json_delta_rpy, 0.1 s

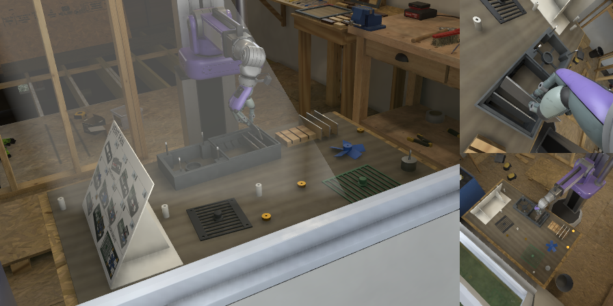R 593 -10 139, -12 34 -93, 16 -92 -36, 0, tips 16 40 122, 23 54 121, 8 53 123, -8 28 64, -17 31 57. Base. Camera 2099 -446 870, -85 20 -48, 27 96 -7

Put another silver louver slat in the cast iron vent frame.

{"arm": {"position": {"x": 3.4, "y": -16.1, "z": -3.3}, "rotation": {"roll": 1.5, "pitch": 0.6, "yaw": 0.1}}}
